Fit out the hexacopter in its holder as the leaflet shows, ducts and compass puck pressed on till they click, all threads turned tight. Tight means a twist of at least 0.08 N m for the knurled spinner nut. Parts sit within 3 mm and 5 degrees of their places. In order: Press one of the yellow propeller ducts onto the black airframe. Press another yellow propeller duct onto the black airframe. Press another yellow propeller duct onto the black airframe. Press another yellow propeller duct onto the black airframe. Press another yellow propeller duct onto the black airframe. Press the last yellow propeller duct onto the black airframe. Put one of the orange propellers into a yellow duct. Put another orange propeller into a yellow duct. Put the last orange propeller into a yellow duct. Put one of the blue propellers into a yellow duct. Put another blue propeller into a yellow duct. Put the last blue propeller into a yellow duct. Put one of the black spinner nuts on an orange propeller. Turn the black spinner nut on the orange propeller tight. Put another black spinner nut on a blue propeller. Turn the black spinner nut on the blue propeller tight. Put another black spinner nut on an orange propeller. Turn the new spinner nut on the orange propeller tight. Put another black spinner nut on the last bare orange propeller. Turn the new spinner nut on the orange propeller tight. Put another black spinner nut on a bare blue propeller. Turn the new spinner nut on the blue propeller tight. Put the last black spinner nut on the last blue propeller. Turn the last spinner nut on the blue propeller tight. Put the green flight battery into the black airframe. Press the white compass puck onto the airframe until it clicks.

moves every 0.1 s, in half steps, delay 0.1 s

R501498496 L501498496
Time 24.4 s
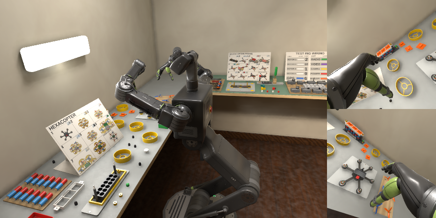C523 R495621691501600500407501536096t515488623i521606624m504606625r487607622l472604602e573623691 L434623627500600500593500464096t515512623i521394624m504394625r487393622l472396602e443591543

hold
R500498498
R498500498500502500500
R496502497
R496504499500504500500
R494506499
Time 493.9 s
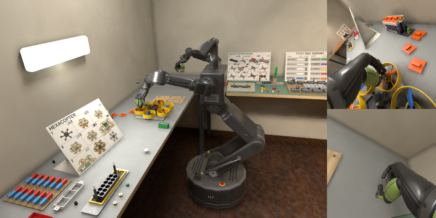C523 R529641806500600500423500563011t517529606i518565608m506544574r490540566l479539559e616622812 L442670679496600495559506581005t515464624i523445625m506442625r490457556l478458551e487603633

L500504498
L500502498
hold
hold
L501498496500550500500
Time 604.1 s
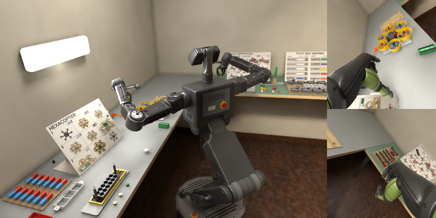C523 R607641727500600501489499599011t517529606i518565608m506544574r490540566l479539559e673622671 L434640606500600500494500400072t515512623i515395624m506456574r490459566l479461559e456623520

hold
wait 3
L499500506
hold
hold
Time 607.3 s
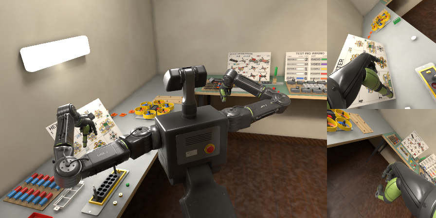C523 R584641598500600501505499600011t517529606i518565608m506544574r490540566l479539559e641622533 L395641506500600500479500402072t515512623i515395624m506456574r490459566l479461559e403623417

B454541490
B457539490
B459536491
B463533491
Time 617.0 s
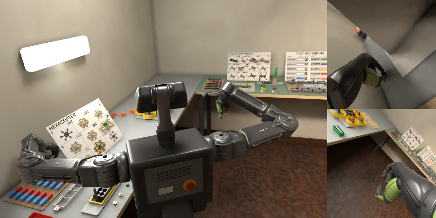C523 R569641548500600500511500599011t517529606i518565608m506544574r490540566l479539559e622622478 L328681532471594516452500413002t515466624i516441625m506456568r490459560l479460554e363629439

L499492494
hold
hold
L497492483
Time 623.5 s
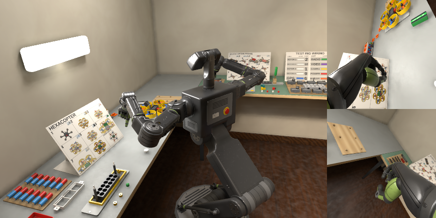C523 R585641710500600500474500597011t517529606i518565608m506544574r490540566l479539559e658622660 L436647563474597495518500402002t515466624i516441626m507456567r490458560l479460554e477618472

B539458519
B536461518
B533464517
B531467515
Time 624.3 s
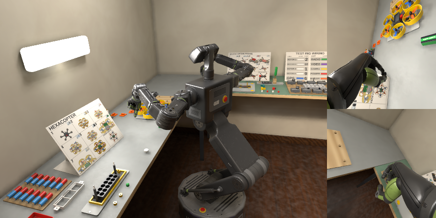C523 R578641755500600500464500593011t517529606i518565608m506544574r490540566l479539559e656622717 L445647594475597493528500404002t515466624i516441626m507456567r490458560l479460554e497618510

B514485506
B510489505
B506493503
hold
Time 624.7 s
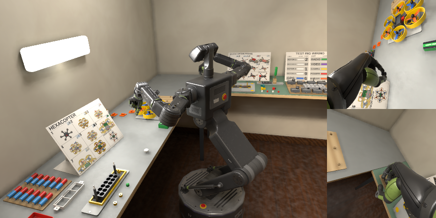C523 R577641761500600500463500593011t517529606i518565608m506544574r490540566l479539559e655622724 L446647599475597492529500404002t515466624i516441626m507456567r490458560l479460554e499618515

hold
hold
hold
hold
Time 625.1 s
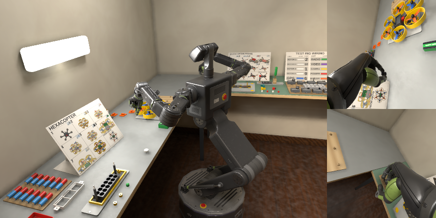C523 R577641761500600501463499593011t517529606i518565608m506544574r490540566l479539559e655622725 L446647598475597492529500404002t515466624i516441626m507456567r490458560l479460554e499618516

hold
L488506522500490500500
L478516543500480500500
L468526563498474502500
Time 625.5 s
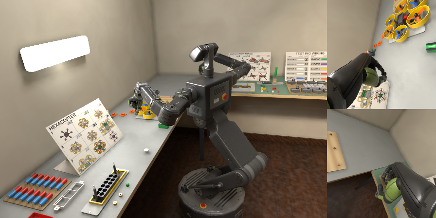C523 R577641761500600501463499593011t517529606i518565608m506544574r490540566l479539559e655622725 L445648601476597491534500406002t515466624i516441626m507456567r490458560l479460554e497617517

L461530576498468502500
L458536582500464502500t501495499m500500501r500501500l500500501
L455540577500464502500t501494498i500505498
L454544573500464502500t502493498i501506498m500499499r500500499l500500499
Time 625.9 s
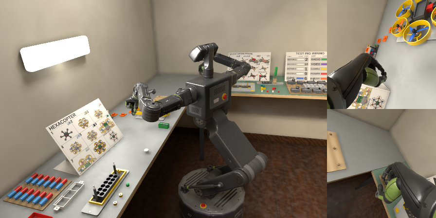C523 R577641761500600500463500593011t517529606i518565608m506544574r490540566l479539559e655622725 L436655617478596485556499417002t515465624i516441626m507456567r490458560l479460554e476616528

L455550569499464504500i501507498m500499498r500499498l500499498
L456558563497462504500t501492498i501509498m500500497r500499498
L457564555498462502500t500491497i501510497m500500498r500499498l500499498
L466570542498468502500m500499498r500499498
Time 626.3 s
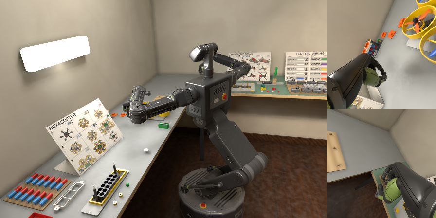C523 R577641761500600500463500593011t517529606i518565608m506544574r490540566l479539559e655622725 L427667632483596478577499436001t516465624i516441626m507456565r490458558l478459553e456627547

L476572528498476502500e476530550
L487558516500486502500
L495538505
L498520500t500493498i501507498m500500499
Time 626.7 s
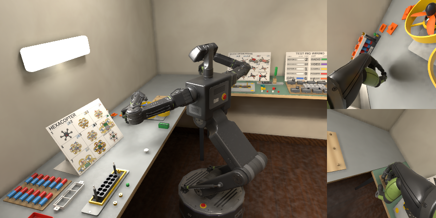C523 R577641762500600500463500593011t517529606i518565608m506544574r490540566l479539559e655622725 L422682637486596475586499449002t516465624i516441625m507455563r490457556l478458551e450635559

Lt500496499i501504499m500501500
L500500498t499497499i500503499m500501502r500501501l501501501
Lm500501503r500501502l501501502
Lm500501503r500501503l501501502
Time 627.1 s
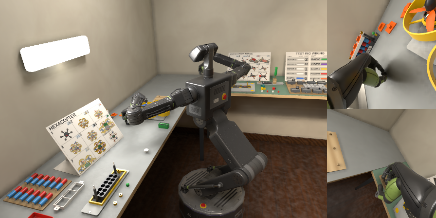C523 R577641762500600500463500593011t517529606i518565608m506544574r490540566l479539559e655622725 L422683637486596476586499449002t516465624i516441626m507456564r490458557l478459552e450635559

Ll500500502
L502498498
hold
L500498498
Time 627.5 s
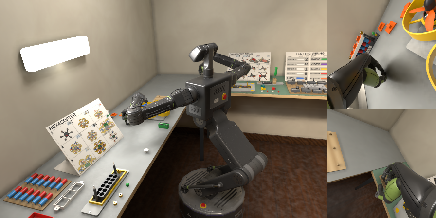C523 R577641762500600500463500593011t517529606i518565608m506544574r490540566l479539559e655622725 L422683637486596476586500448002t515465624i516440626m507456567r490458560l478459554e450635559

hold
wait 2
L500500498500500502500
L500502498
L500504498
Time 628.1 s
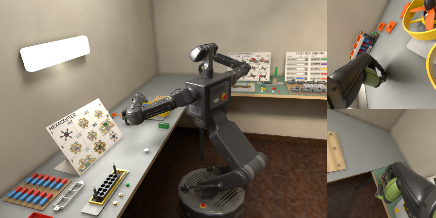C523 R577641762500600500463500593011t517529606i518565608m506544574r490540566l479539559e655622725 L422683637485596475586500448002t515465624i516440626m507456567r490458560l478459554e450635559

L500506498
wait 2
Lm500500501
Lt500499500i500501500
Lt500501500i500499500m500500499
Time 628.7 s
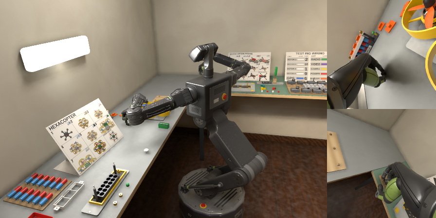C523 R577641762500600500463500593011t517529606i518565608m506544574r490540566l479539559e655622725 L422684637485596475586500448002t515465624i516440626m507456567r490458560l478459554e450635559

Lt500503500i500497500m500500499
Lt500505500i499495500
Lt500506500i499493500m500500502r500500502l500500502
Lt500504500i499492500
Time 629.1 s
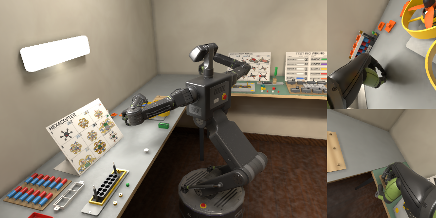C523 R577641762500600500463500593011t517529606i518565608m506544574r490540566l479539559e655622725 L422684637485596475586500448007t515470624i515438625m507456566r490458560l478459554e450635559

hold
Li500496500m499500502r500500502l500500502
hold
Lt500497500i500502500m500500505r500501504l501502503
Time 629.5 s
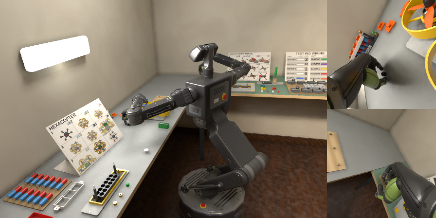C523 R577641762500600500463500593011t517529606i518565608m506544574r490540566l479539559e655622725 L422684637485596475586500448013t515472624i515432625m506457569r490458563l478459557e450635559

Lt501494499i501505499m500500502r500501501l501501500
Lt501496499m500500499r500500498l501500498
hold
Li500501500m500500497r500500497l500500498
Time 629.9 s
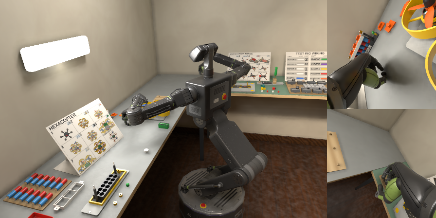C523 R577641762500600500463500593011t517529606i518565608m506544574r490540566l479539559e655622725 L422684637485596475586500448007t516468623i516436624m506457570r490459562l479460557e450635559

L500496500
L500484500l500500499
L500468500t500499500i500501500l500499499
L500466498t499505501i499498501m500500502r500500502l500500502
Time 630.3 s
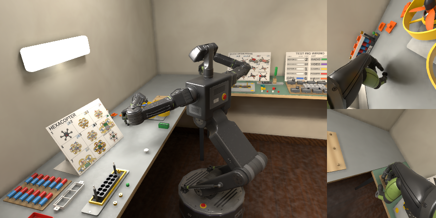C523 R577641762500600500463500593011t517529606i518565608m506544574r490540566l479539559e655622725 L422682637485596475586500449006t516468623i516436624m506457568r490459561l479460555e450635559

L500480498
Lm500500502
L500498500m500500502r500500502l500500502
Li500499500m500500503
Lt500506502i500492502m499500509
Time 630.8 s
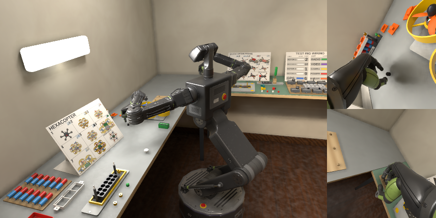C523 R577641762500600500463500593011t517529606i518565608m506544574r490540566l479539559e655622725 L422678637485596475586500448012t515473624i515434625m506457571r490459564l478460558e450634559

Lt500517502i502483502m498491530r500501501
Lt500530500i505471500m499465547r500501501l501501501
Lt500531497i504474498m497443541r500500501
Lt500522497i506480497m501448521
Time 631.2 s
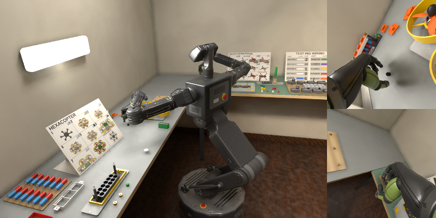C523 R577641762500600500463500593011t517529606i518565608m506544574r490540566l479539559e655622725 L422678637485596475586500448044t515490626i517415628m505447605r490460565l479461559e450634559

Lm502475505
Lt500504499m502489499
Li501498499m501495499
hold
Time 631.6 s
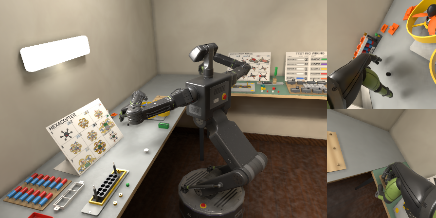C523 R577641762500600500463500593011t517529606i518565608m506544574r490540566l479539559e655622725 L422678637485596475586500448096t515511623i523395625m506398626r491460566l479461560e450634559

hold
Li500500501
hold
hold
